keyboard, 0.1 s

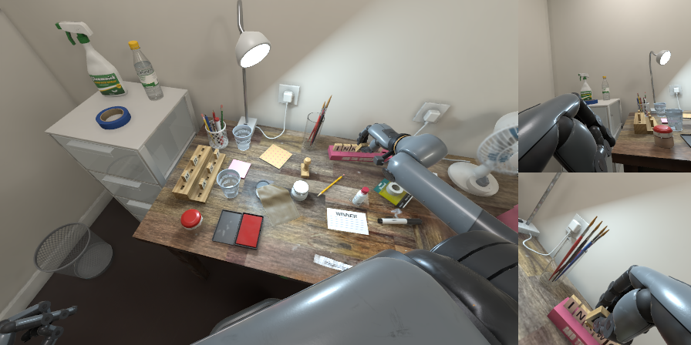R 361 505 515, -3 93 38, -15 -38 91, 8, tips 17 34 124, 24 58 125, 6 59 124, -13 42 57. L -386 502 33, 43 64 63, 32 55 -77, 0, tips 24 -44 81, 23 -47 124, 6 -44 75, -13 -40 67. Base. Head -22 52. Camera 637, 0 79 62, 100 0 0

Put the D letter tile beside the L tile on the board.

R> d21 f1 w8 e1 j1 x8
